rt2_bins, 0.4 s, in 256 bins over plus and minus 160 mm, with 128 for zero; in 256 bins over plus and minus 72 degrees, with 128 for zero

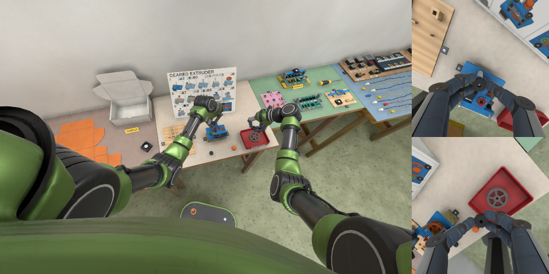R 620 -144 133, 5 20 -98, -23 -95 -21, 16, tips 0 -18 145, 12 15 147, -12 16 147. L 610 85 116, -2 2 -100, 77 -64 -3, 15, tips 0 17 144, 12 -15 146, -12 -16 146. Base. Head 13 63. Camera 96 13 962, 44 10 -89, 22 -98 0

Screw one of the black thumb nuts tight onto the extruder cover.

0 128 128 128 128 128 128 253 128 128 128 128 128 128 128 128 128 128 128 128 128 128 46 254 128 127 127 128 128 128 128 128 128 128 128 128 128 128
